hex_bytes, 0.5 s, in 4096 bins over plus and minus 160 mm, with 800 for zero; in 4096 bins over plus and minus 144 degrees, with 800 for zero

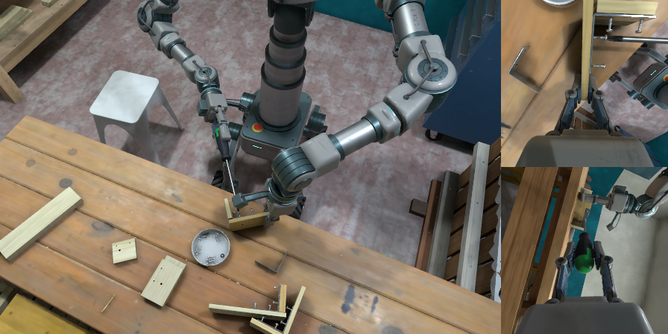R -59 779 551, 25 1 -97, 32 -94 7, 30. L 58 797 336, -16 99 -4, -23 0 97, 8. Base. Camera 1574, 2 86 51, 100 -2 0

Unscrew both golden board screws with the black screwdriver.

8027E685C8047FA5B5FFF800800800800800800FFF800800800
